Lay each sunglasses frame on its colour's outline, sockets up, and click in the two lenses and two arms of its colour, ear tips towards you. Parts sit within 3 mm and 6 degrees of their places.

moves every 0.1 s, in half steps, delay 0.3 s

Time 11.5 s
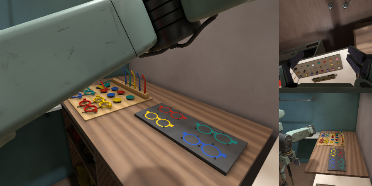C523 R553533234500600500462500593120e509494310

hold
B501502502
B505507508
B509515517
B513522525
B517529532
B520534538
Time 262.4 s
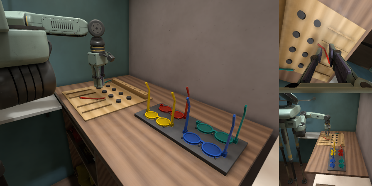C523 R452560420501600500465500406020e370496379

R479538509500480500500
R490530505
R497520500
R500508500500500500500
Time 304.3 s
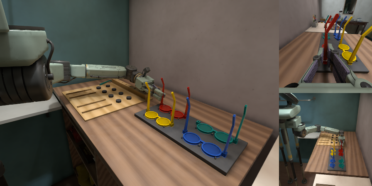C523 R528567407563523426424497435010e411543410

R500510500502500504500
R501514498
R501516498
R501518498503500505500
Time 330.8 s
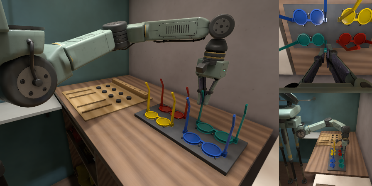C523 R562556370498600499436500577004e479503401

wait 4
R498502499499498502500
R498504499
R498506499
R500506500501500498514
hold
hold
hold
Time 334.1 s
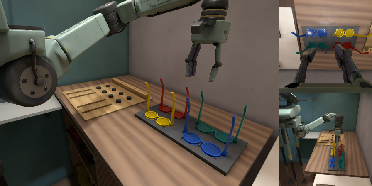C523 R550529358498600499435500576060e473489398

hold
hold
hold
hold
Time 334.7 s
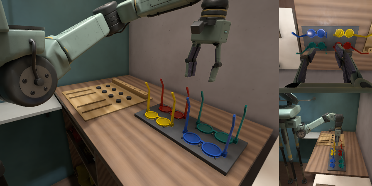C523 R550529358498600498435500576060e473489398

done
